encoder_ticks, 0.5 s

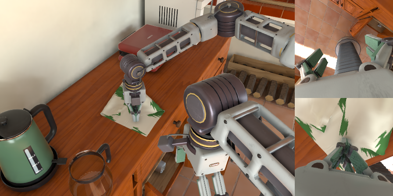R joints 101 76 -117 91 -88 74 -71, 541 -527 18, 0 0 -100, -100 8 0, 0. L joints 105 17 -89 92 -76 94 -104, 505 -56 244, 0 0 -100, 0 -100 0, 112. Torso joints 357. Camera 684 208 732, -20 -74 -64, -97 25 0
3201,2907,721,3085,1049,2894,1244,0,3238,2236,1034,3097,1184,3123,869,112,357

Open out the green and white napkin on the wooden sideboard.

3217,2914,738,3091,1052,2928,1244,22,3238,2236,1034,3097,1184,3122,869,112,357
